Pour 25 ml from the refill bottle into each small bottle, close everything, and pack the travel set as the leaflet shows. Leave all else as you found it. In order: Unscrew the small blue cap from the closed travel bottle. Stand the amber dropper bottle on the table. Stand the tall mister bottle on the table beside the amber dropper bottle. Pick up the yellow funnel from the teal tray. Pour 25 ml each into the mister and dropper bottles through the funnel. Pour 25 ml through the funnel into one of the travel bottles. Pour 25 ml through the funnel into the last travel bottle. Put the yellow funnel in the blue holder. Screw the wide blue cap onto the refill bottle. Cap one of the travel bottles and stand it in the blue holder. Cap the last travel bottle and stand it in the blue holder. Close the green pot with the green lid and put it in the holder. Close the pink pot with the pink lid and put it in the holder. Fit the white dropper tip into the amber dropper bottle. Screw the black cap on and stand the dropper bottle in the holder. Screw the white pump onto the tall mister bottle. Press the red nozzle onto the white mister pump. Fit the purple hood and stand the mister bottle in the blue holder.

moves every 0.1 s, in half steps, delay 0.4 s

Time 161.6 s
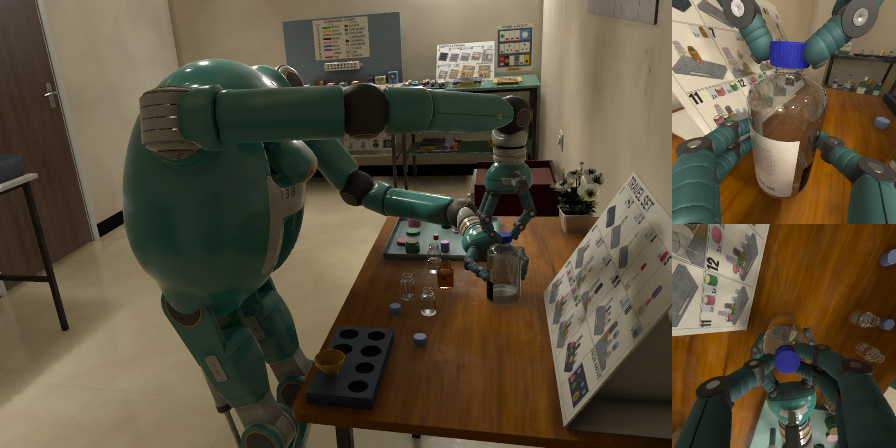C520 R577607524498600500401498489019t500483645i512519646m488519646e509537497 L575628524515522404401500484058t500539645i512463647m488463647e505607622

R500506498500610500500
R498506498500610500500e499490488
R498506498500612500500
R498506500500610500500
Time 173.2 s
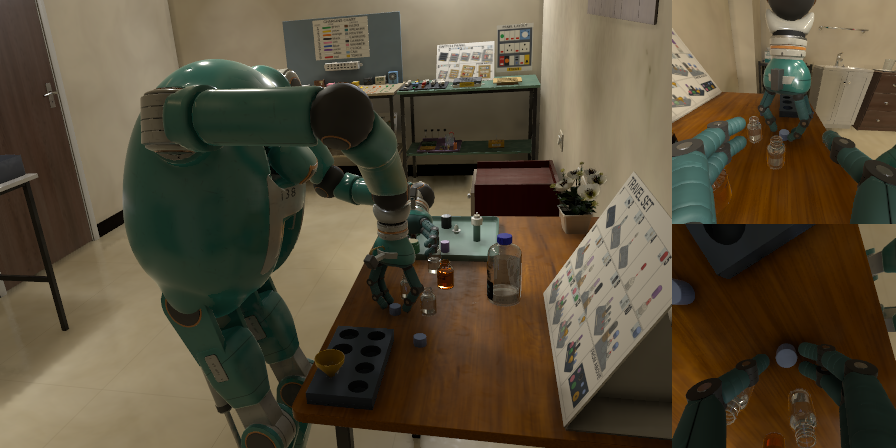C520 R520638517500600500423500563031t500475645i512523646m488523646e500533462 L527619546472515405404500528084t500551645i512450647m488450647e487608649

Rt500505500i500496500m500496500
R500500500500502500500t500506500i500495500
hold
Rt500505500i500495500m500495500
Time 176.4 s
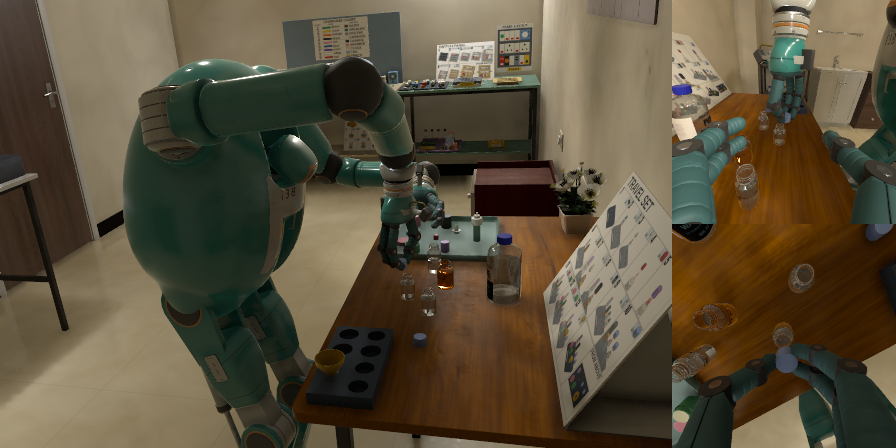C520 R525623536500600499431500428013t500485645i512515646m488516646e505525475 L534611568472515405404500529084t500551645i512450647m488450647e487601660

R507504493496500502500
R511510489495500505500
R511510489497500504500
R509508491498500502500
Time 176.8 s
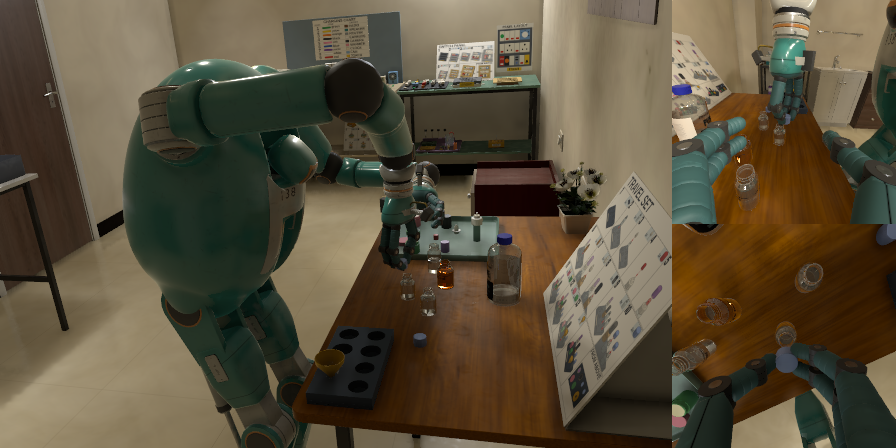C520 R526623536501600500434501425013t500485645i512515646m488516646e505525475 L534611567472515405404500529084t500551645i512450647m488450647e487601660

R505508495
R502512500
R500512502
R500510500t500524489m500479491
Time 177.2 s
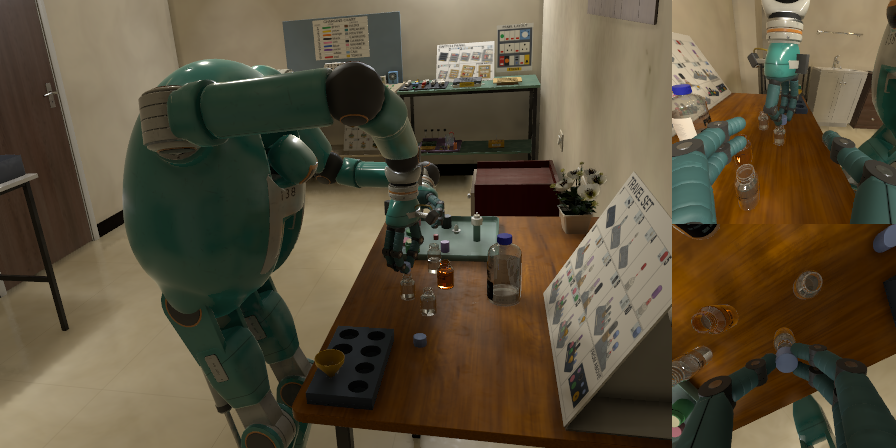C520 R527624534498600498434497425013t500485645i512515646m488516646e505527476 L534611568472515405404500529084t500551645i512450647m488450647e487601660

R500506500
hold
hold
hold
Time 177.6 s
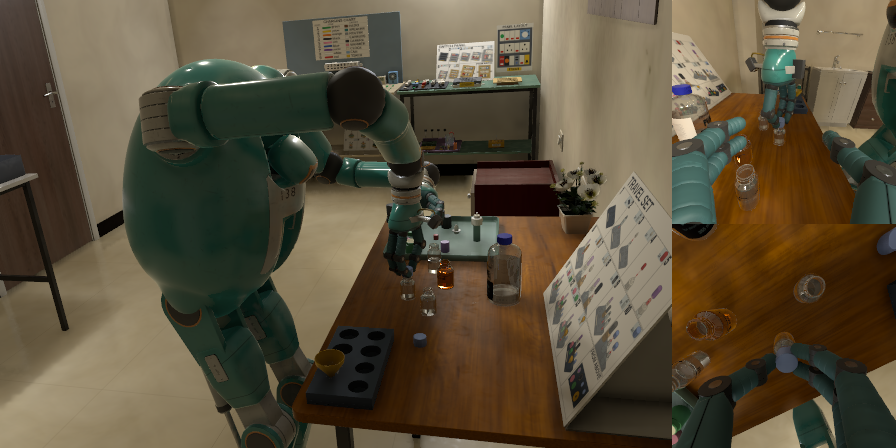C520 R528627534498600498434497425013t500485645i512515646m488516646e505529476 L534611567472515405404500529084t500551645i512450647m488450647e487601660

R500504500
R500508500
R500510500
R500508498500508500500
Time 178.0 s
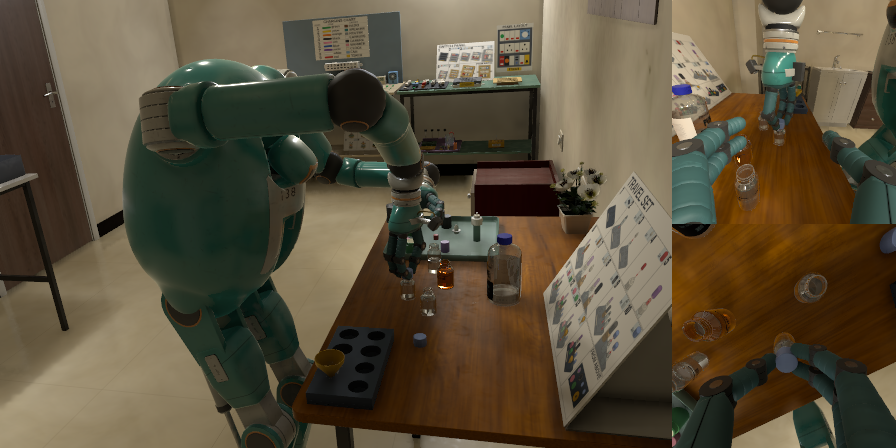C520 R528627534498600498434497425013t500485645i512515646m488515646e505529476 L534611567472515405404500529084t500551645i512450647m488450647e487601660

R500508498498546500500e500502504
R500508498498586502500e500500502
R500508498500606500500e500500498
R498508496500610500500e499500494
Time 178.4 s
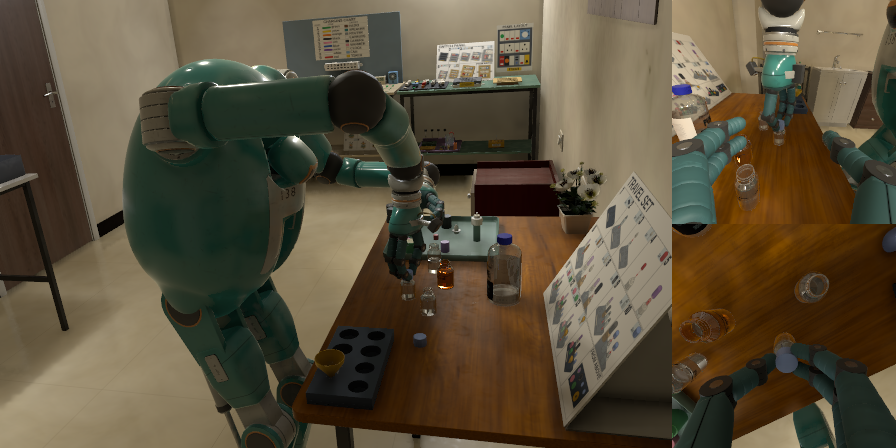C520 R528628534498600498434497425013t500485645i512515646m488516646e505530477 L534611567472515405404500529084t500551645i512450647m488450647e487601660

R498508496500610500500e500498496
R498508498500610500500e500498498
R496508498500610500500e500498498
R496508498500610502500e500496498
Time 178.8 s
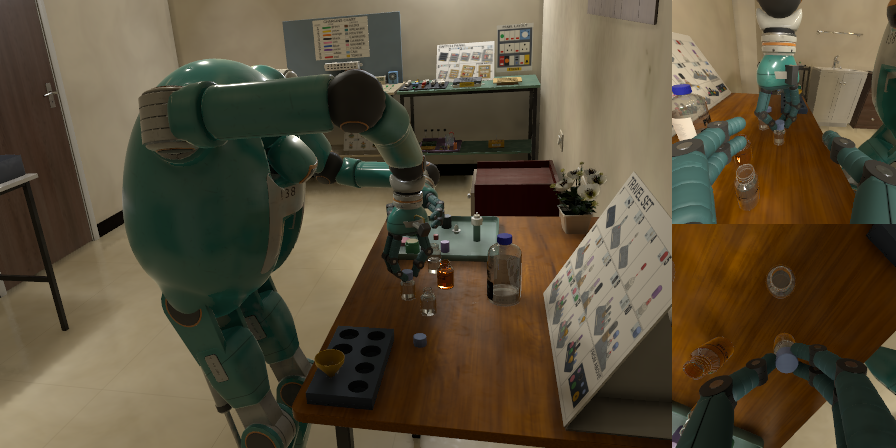C520 R528629534497600499405497470013t500485645i512515646m488515646e505529477 L534611568472515405404500529084t500551645i512450647m488450647e486601660

R498508498500610502500e500496500
R496508498500610500500e500494502
R496508500500610500500e500494504
R496508500500610500500e501494506
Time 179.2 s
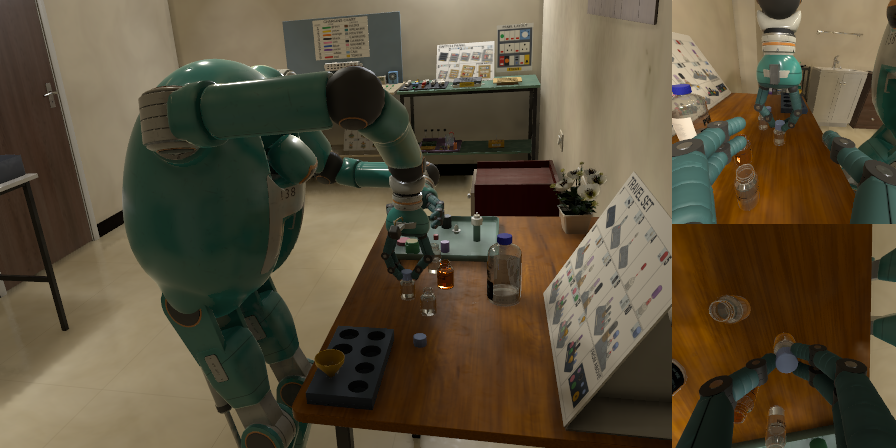C520 R528629533497600502413497549013t500485645i512515646m488515646e505528476 L534611567472515405404500529084t500551645i512450647m488450647e486601660

R498508500500610500500e501494508
R498508500500610500500e501496510
R498508500500610502500e503496510
R498508502500612502500e503496512
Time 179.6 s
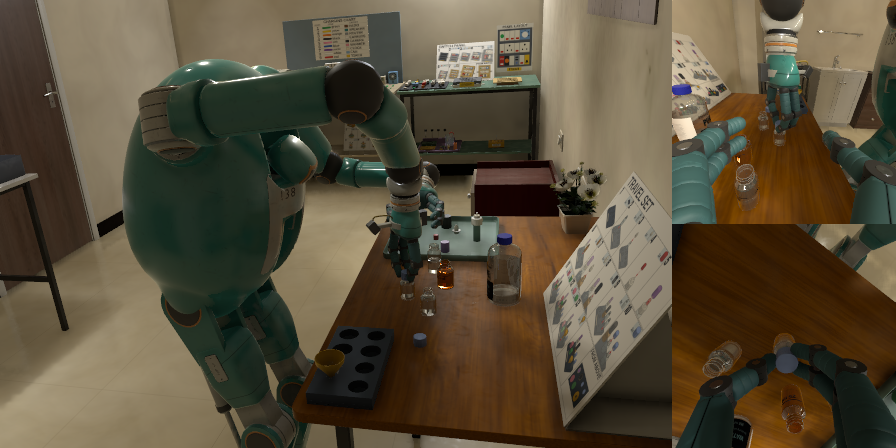C520 R528629533499600504476496597013t500485645i512515646m488515646e505526476 L534611567472515405404500529084t500551645i512450647m488450647e487601660

R498508500500612500500e504498514
R500508500500610500500e504496516
R500508500500610500500
R502508500498610500500
